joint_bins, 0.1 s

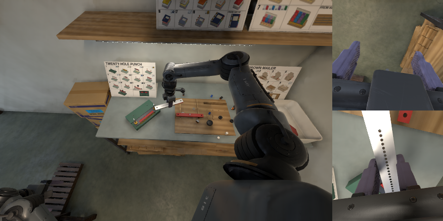R joints 88 67 -107 90 -71 -1 59, 456 -465 141, 0 0 -100, -82 58 0, 32. L joints 34 6 -3 74 19 -109 16, 604 303 151, 0 0 -100, 58 -82 0, 94. Torso joints 574. Base. Camera 200 -57 813, 30 -44 -85, -82 -57 0

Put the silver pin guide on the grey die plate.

127 113 129 118 127 130 120 1 128 128 128 128 128 128 128 255 128 128 128 128
